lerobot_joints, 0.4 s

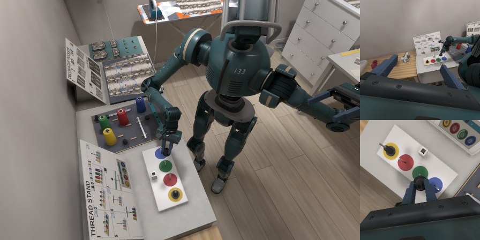R joints 42 27 -59 114 -144 96 46, 440 -73 140, 33 9 -94, 32 -95 2, 23. L joints 138 127 -60 125 -40 94 -32, 172 386 550, 78 -54 -33, -63 -68 -38, 110. Torso joints 497. Base. Camera 830 314 1080, -48 -38 -79, -63 77 1
{"right_j1.pos": 42.4, "right_j2.pos": 26.9, "right_j3.pos": -58.6, "right_j4.pos": 113.7, "right_j5.pos": -143.7, "right_j6.pos": 96.1, "right_j7.pos": 45.7, "right_grip.pos": 21, "left_j1.pos": 138.5, "left_j2.pos": 127.1, "left_j3.pos": -59.7, "left_j4.pos": 124.9, "left_j5.pos": -39.6, "left_j6.pos": 94.0, "left_j7.pos": -32.0, "left_grip.pos": 100, "t1.pos": 496.8, "forward.pos": 0.0, "left.pos": 0.0, "turn_left.pos": 0.0}

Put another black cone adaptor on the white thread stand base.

{"right_j1.pos": 42.4, "right_j2.pos": 25.4, "right_j3.pos": -58.8, "right_j4.pos": 108.4, "right_j5.pos": -144.2, "right_j6.pos": 91.8, "right_j7.pos": 43.6, "right_grip.pos": 0, "left_j1.pos": 138.5, "left_j2.pos": 127.1, "left_j3.pos": -59.7, "left_j4.pos": 124.9, "left_j5.pos": -39.6, "left_j6.pos": 94.0, "left_j7.pos": -31.9, "left_grip.pos": 100, "t1.pos": 496.7, "forward.pos": -0.1, "left.pos": 0.0, "turn_left.pos": 0.0}
